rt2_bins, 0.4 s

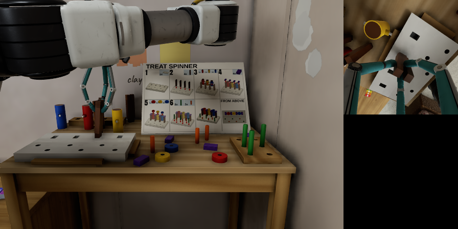R 423 -132 124, -3 11 -99, -100 -8 2, 17, tips 0 -17 199, 12 7 200, -12 6 200. Camera -298 -439 287, 97 9 -24, 9 -100 -1

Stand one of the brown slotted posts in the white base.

0 127 136 126 111 126 128 252 128 128 128 128 128 128 128 128 128
